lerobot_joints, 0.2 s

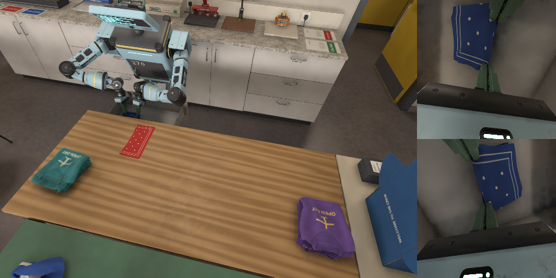R joints 99 39 -117 136 32 -72 20, 318 -120 720, 26 15 -95, 96 -1 26, 2. L joints 92 14 -107 122 39 -83 24, 315 -20 722, 25 -16 -95, -97 1 -26, 2. Torso joints 386. Base. Camera 1464 700 1865, -66 -11 -74, -20 98 4
{"right_j1.pos": 98.5, "right_j2.pos": 39.1, "right_j3.pos": -117.1, "right_j4.pos": 136.1, "right_j5.pos": 31.5, "right_j6.pos": -72.4, "right_j7.pos": 20.1, "right_grip.pos": 2, "left_j1.pos": 92.4, "left_j2.pos": 13.6, "left_j3.pos": -107.2, "left_j4.pos": 121.6, "left_j5.pos": 38.8, "left_j6.pos": -82.7, "left_j7.pos": 23.9, "left_grip.pos": 2, "t1.pos": 386.2, "forward.pos": 0.0, "left.pos": 0.0, "turn_left.pos": 0.0}

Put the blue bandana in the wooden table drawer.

{"right_j1.pos": 96.3, "right_j2.pos": 38.7, "right_j3.pos": -118.0, "right_j4.pos": 136.1, "right_j5.pos": 28.6, "right_j6.pos": -73.1, "right_j7.pos": 21.2, "right_grip.pos": 4, "left_j1.pos": 90.7, "left_j2.pos": 13.1, "left_j3.pos": -108.5, "left_j4.pos": 121.6, "left_j5.pos": 36.6, "left_j6.pos": -83.0, "left_j7.pos": 25.0, "left_grip.pos": 5, "t1.pos": 386.2, "forward.pos": 0.0, "left.pos": 0.0, "turn_left.pos": 0.0}
